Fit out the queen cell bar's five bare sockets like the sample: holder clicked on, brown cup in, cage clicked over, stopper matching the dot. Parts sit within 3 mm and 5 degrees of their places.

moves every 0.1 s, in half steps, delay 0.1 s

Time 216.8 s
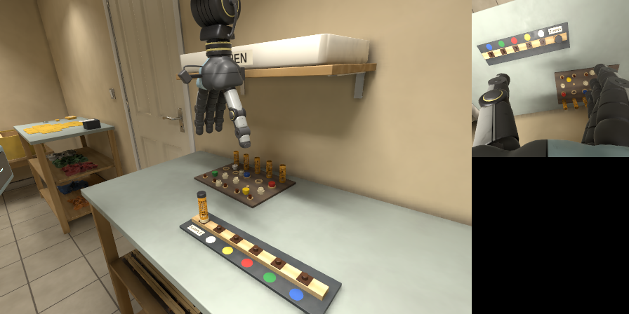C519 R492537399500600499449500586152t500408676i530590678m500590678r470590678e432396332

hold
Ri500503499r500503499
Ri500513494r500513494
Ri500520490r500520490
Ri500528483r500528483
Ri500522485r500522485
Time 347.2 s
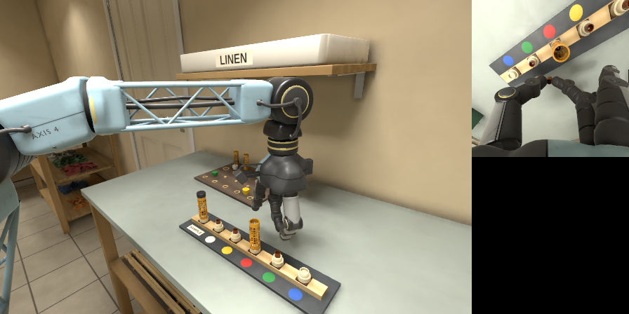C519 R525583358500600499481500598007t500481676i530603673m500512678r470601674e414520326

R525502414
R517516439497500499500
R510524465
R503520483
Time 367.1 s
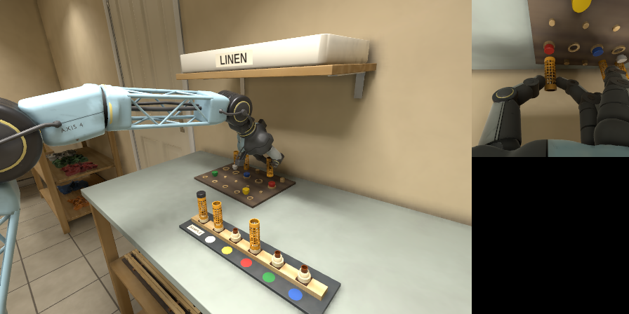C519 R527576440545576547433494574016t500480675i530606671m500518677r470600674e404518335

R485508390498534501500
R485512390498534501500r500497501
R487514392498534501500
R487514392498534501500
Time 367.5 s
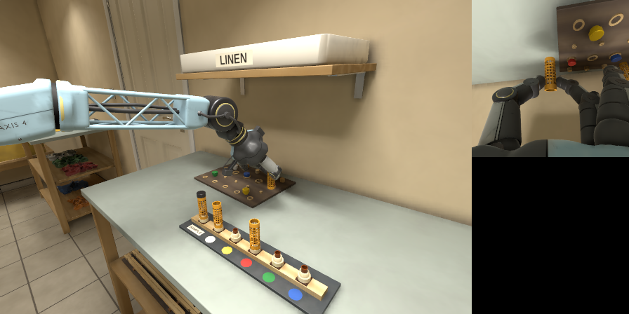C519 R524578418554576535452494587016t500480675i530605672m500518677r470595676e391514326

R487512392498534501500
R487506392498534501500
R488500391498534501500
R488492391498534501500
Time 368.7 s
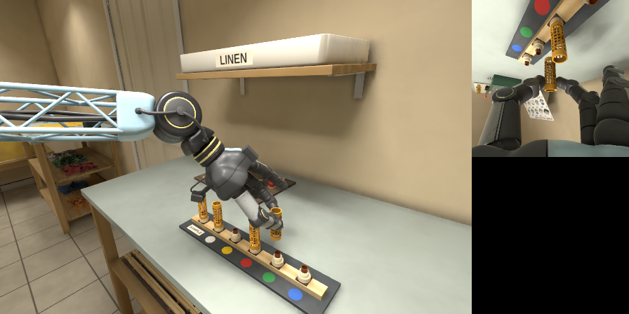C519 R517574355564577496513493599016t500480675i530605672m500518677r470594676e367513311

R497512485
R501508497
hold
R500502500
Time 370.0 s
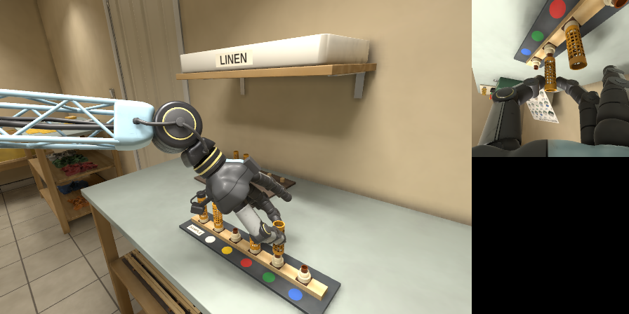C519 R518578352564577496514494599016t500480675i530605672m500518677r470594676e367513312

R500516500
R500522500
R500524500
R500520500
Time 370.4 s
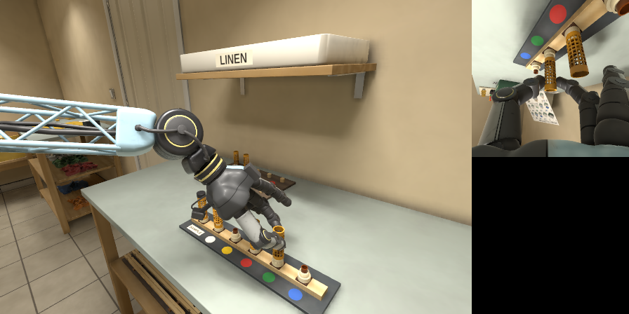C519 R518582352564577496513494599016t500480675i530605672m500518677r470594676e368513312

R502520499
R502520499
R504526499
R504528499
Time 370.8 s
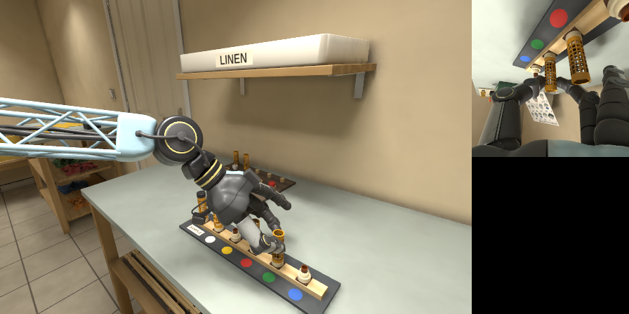C519 R518583352565576496513494599015t500480674i530605672m500519677r470594676e368513312

R504528499
R506528501
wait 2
R504514499t500528486m500454473r500499501
R502502499t500523490i500498501m500461480r500496502
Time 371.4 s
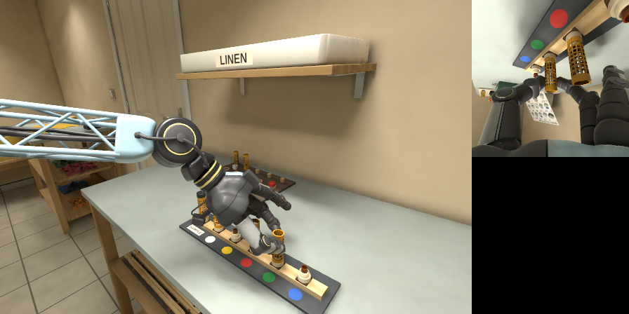C519 R518583352565576496513494599016t500480674i530605672m500519677r470594677e367513312

R502502499t500518493i500496502m500468485r500493503
R502502499t500513496i500495503m500476490r500493503
R502500499t500508498i500495502m500484495r500495502
R502498499t500505499i500498501m500490497r500500499
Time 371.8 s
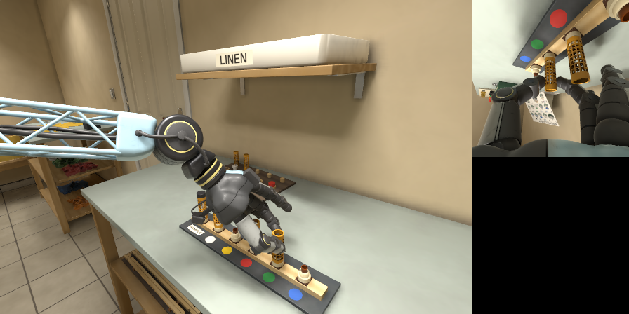C519 R517583352564577496513494599017t500479675i530600675m500519678r470587679e368513312

R502496499t500504499i500501499m500492498r500504498
R502496499t500503499i500502499m500493498r500509496
R503496498t500503499i500504497m500494498r500512495
Rt500502499i500505497m500495498r500513494
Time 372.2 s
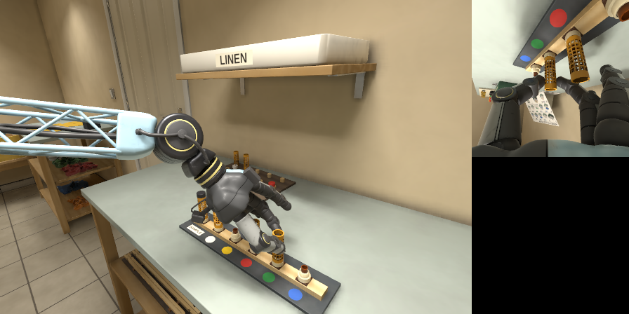C519 R518582352564577496513494599019t500478675i530600674m500520678r470595676e368513312

Ri500507495r500512494
Rt500502500i500508495m500495499r500511494
Ri500508495m500496499r500509495
Ri500507496r500508495
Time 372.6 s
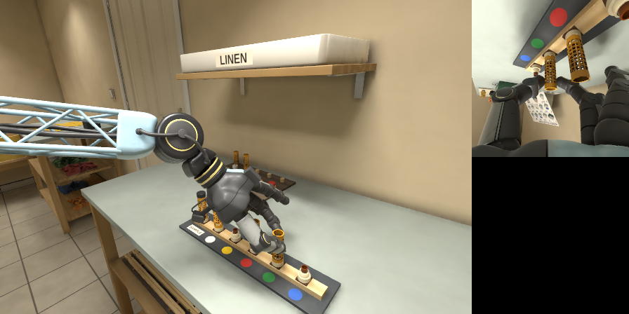C519 R518582352564577496513494599020t500478676i530609669m500521679r470609669e368513312

Rt500501500i500505496r500506496
R502488499i500501499m500498499r500501499
R502470499t500500499i500497502m500499500r500496502
R499444503t500499500m500501500
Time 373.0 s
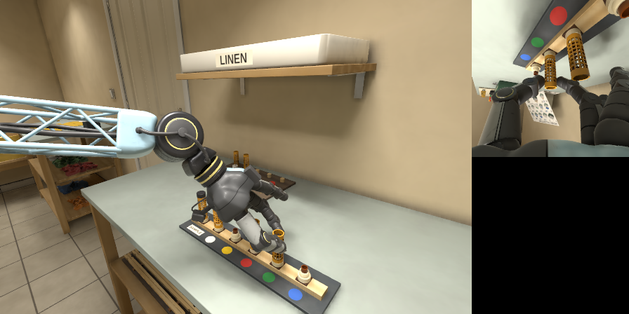C519 R518580352564577496514494599021t500477676i530612666m500521679r470612667e368513312

R497420507499498498500i500497502
R492408524500492500500t500498500i500501500m500502500r500501500
R487410546500484500500t500495500i500508495m500505500r500508495
R483426573500478500500t500491500i500511492m500508499r500510493
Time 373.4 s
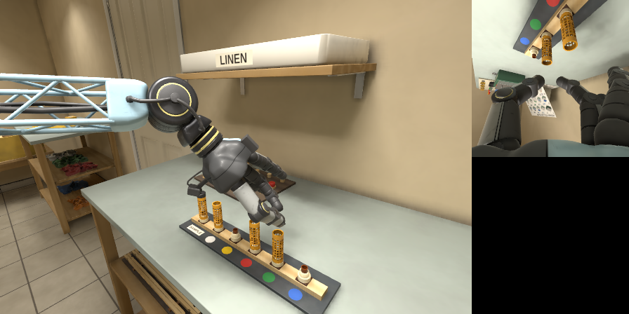C519 R516563357564577499508494599025t500475676i530613666m500523679r470612667e367513311

R478446591500476500500t500489500i500509493m500510499r500511492
R476468602500474500500t500490500i500507494m500509500r500509493
R475484605500474500500m500506500
R475498607500474500500i500503497r500502498
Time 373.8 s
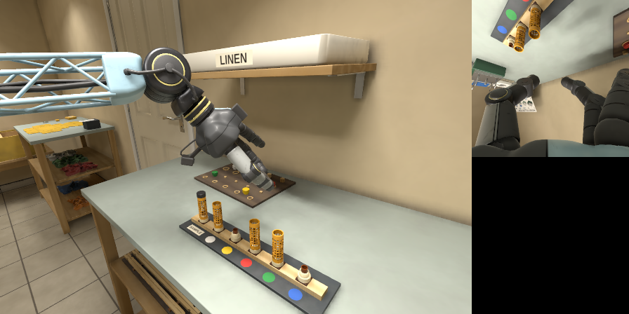C519 R512555377563577510491495599045t500465676i530622659m500533678r470624658e369513312

R475506607500474500500
R475514607502474499500i500503497r500501499
R475520607502474499500i500504496r500503497
R477526604500474500500
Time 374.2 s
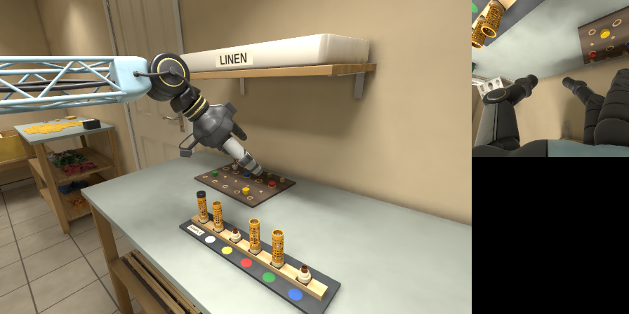C519 R507557398561577521473495596048t500463676i530622660m500534678r470622659e373513315

R478530605501472502500
R481532603503472501500
R482534605502474499500
R487536604502474499500
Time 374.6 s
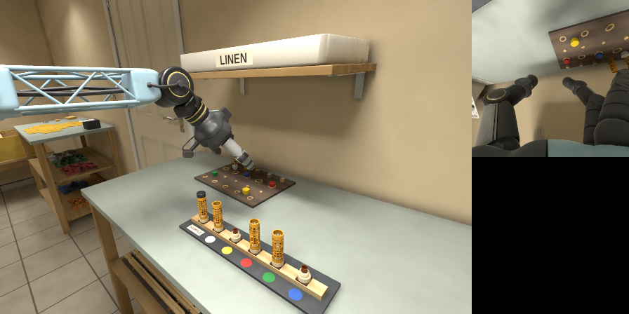C519 R503564420556577532456495590048t500463676i530622660m500534678r470622659e379513320

R490536605500474500500
R493536603501474502500
R495534606502472499500
R500532605502472499500
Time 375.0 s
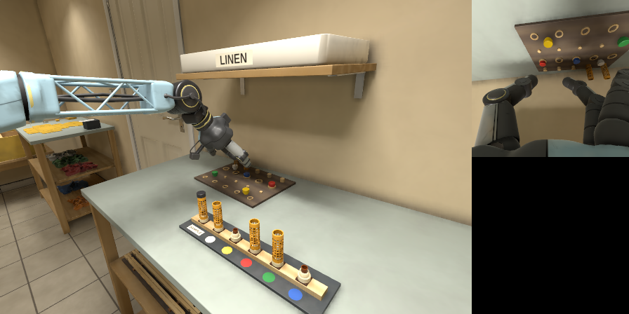C519 R501571442549577541441495580048t500463676i530622660m500534678r470622659e388514328

R505528607502474499500
R511526608501474502500
R513520608503474501500
R521518608502474499500
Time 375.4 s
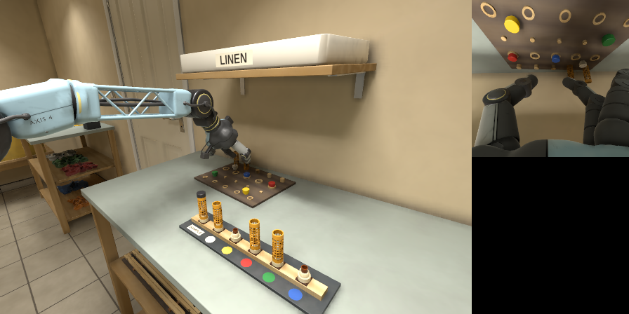C519 R502576464540577549427494568048t500463676i530622660m500534678r470622659e401518340

R521514608502474499500
R523514605502476499500
R522510596503480501500
R520506578502488499500
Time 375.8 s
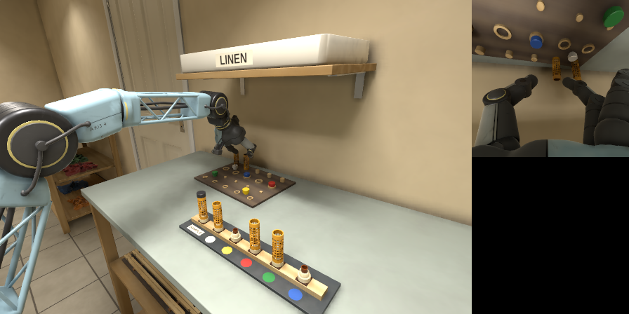C519 R506579485532577555417494555048t500463676i530622660m500534678r470622659e415526354

R517504558502494499500
R509504539
R505502523
R504500509
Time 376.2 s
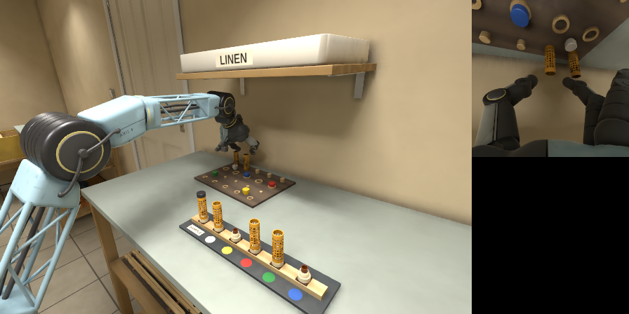C519 R508580494530577556415494553048t500463676i530622660m500534678r470622659e421531361

hold
R503502501
hold
hold
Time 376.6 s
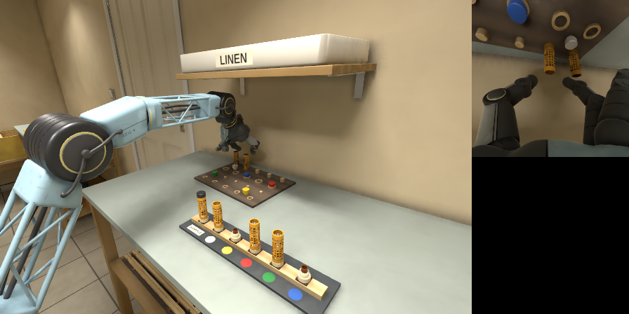C519 R509580495530577556415494553048t500463676i530622660m500534678r470622659e421531361

hold
R499516498t500502500i500503497m500498500r500503498
R499534498t500505500m500495500
R499542498
R499536498t500505500m500495500
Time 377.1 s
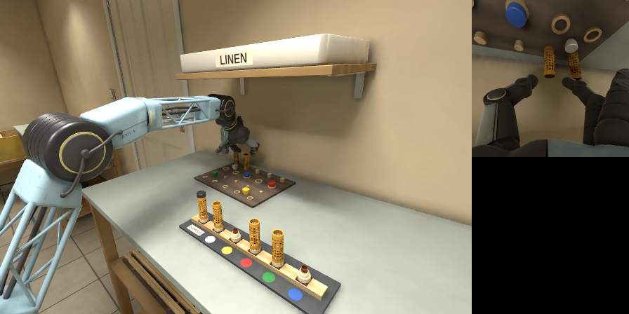C519 R509584495530577556415494553043t500466676i530621660m500532678r470624658e421531361

R499524498t500505500m500495500
R502512499t500505500m500495500
R502504499t500505500m500495500
R500502500t500505500m500495500
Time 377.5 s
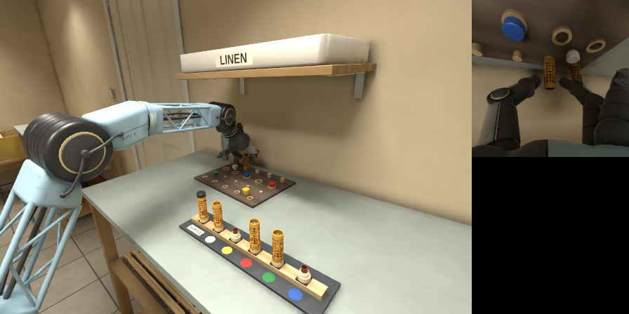C519 R509588494530577557415494553032t500471676i530621660m500526678r470625657e421531361

Rt500505500m500495500
Rt500505500m500495500
Rt500505500m500495500
Rt500502500m500495500
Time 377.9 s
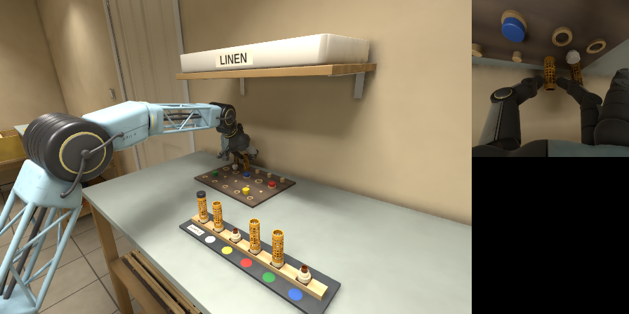C519 R509588494530577556415494553021t500476676i530621660m500521678r470625657e421531361

Rt500512495i500502498m500480492r500497503
Rt500525488i500498501m500462479r500493506
Rt500536481i500495504m500450466r500493506
R500490500t500534482i500493505r500492506
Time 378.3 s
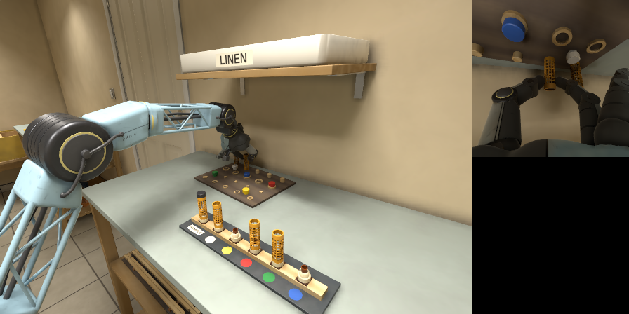C519 R509588494530577556415494553016t500478675i530617663m500518678r470620661e421531361

R500474500t500535482i500495504m500450467r500492506
R500460488t500534482i500497502r500492506
R498456471500504500500r500492505
R494460444500512500500i500499500r500492505
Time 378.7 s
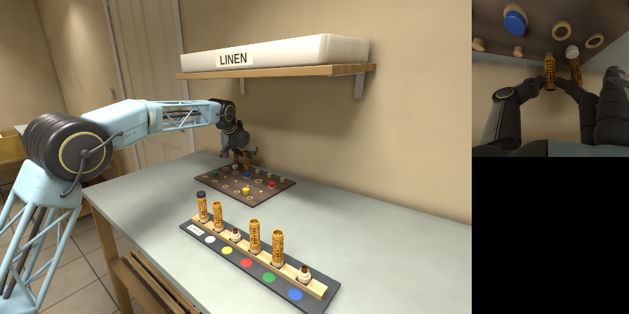C519 R509583493531577556416494553016t500479675i530608670m500518677r470611667e420529359

R487470422500524500500r500492505
R486480406500534500500r500492505
R483486401500538500500r500492504
R487488399500538500500
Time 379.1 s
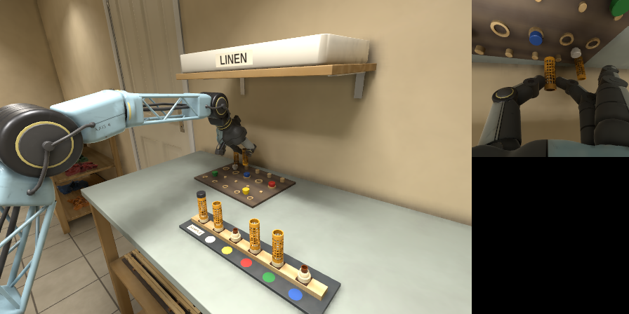C519 R507578477540576551426494567016t500479675i530602674m500518677r470602673e407522349

R486490402498538501500
R487492403498540501500r500497501
R487492403498540501500
R486490402498540501500
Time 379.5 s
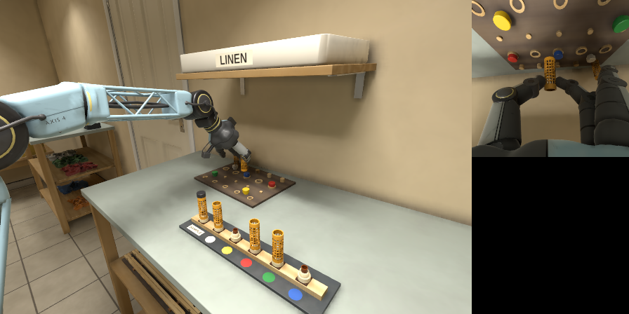C519 R504576457552576539447493585016t500479675i530602674m500518677r470596676e395517339

R488490401498540501500
R489492402498540501500
R489494402498538501500
R489494402496540501500
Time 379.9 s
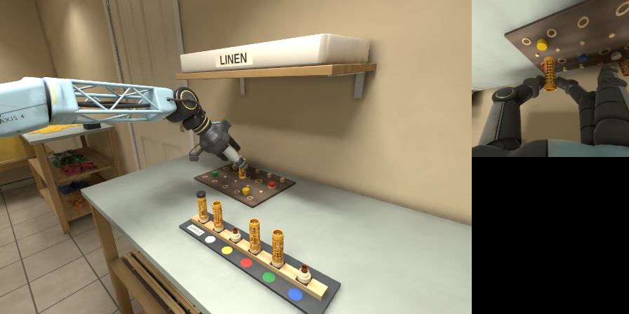C519 R502574437560576524472493596016t500479675i530602674m500518677r470595676e387514330

R489494402496540501500
R489494402498540501500
R489496402498540501500
R489498402498540501500
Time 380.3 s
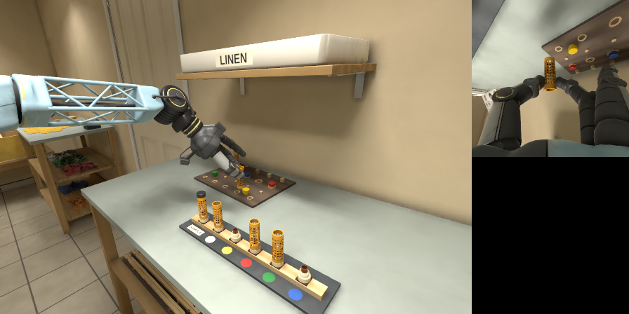C519 R500573416564576506498493600016t500479675i530602674m500518677r470595676e381513322

R490500404498540501500
R492500400498540501500
R491504403498540501500
R492506407498536501500
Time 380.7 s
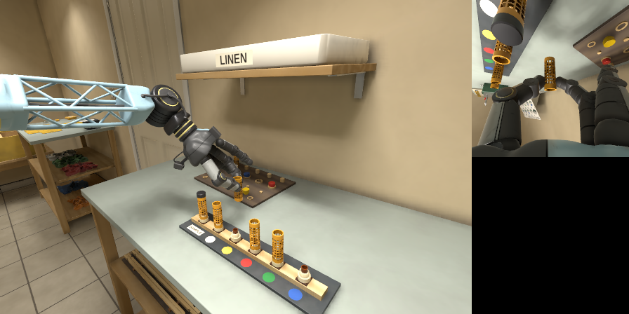C519 R498573396564576489525493597016t500479675i530602674m500518677r470595676e377513317

R493508412498532501500
R495510422498522501500
R495510441498512501500
R495506463
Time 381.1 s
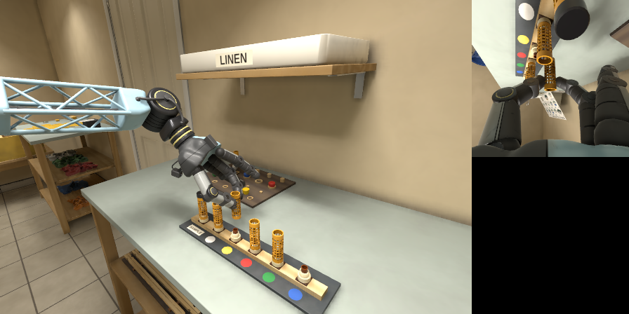C519 R496575379560576477543494590016t500479675i530602674m500518677r470595676e373513312

R499506479498502501500
R498504489
R499502496
hold
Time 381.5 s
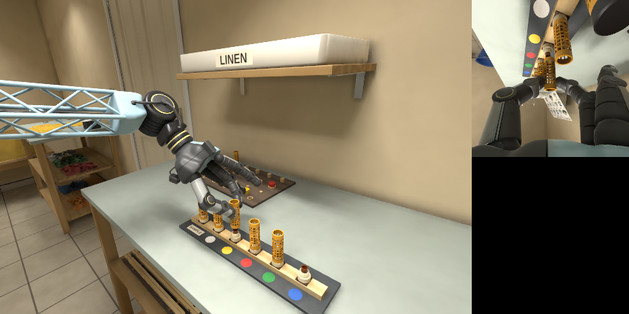C519 R495576375560577476544494590016t500479675i530602674m500518677r470595676e372513311

hold
hold
R501504497
R501508497
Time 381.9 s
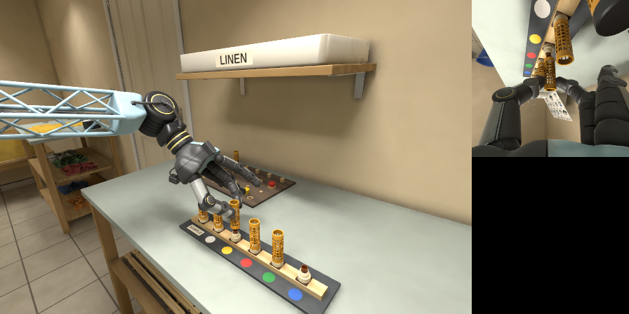C519 R495576375560577476544494590016t500479675i530602674m500518677r470595676e372513311

R501510497
R499512498
R499516498
R500520500
